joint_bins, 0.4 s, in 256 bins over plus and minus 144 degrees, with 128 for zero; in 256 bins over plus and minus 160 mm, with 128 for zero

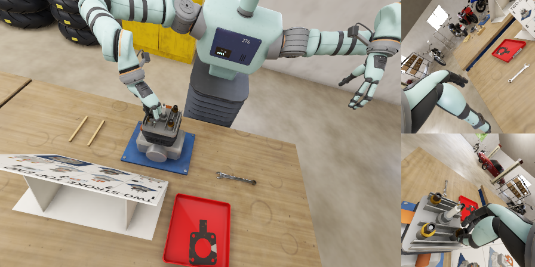R joints 77 82 -58 106 -91 65 146, 517 -231 228, 1 1 -100, 56 83 2, 14, tips 12 25 105, 20 53 105, 5 52 103. L joints 137 112 -90 127 -111 100 -167, 391 329 397, 0 0 -100, -100 0 0, 81, tips 13 10 103, 18 -89 104, 3 -90 105. Torso joints 211. Base. Camera 871 -115 665, -60 8 -79, -14 97 20

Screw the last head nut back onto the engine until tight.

132 117 125 106 140 158 66 70 128 129 128 128 128 128 129 129 129 128 128 128 128 128 128 128 255 128 128 128 128 128 128 128 128 128 128 128 128 128
